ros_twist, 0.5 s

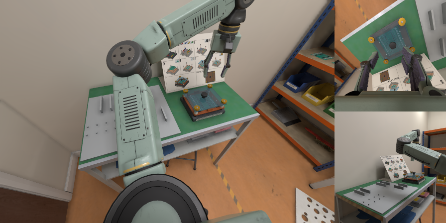R 660 -302 223, 1 0 -100, 36 93 0, 60. Base. Camera 233 -15 503, 66 -13 -74, -19 -98 0

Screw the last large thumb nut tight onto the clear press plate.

twist: {linear: {x: -0.014, y: 0.009, z: 0.001}, angular: {x: 0.00, y: 0.00, z: 0.00}}
gripper: {position: 0.060}
cmd_vel: {linear: {x: 0.000, y: 0.000}, angular: {z: 0.000}}
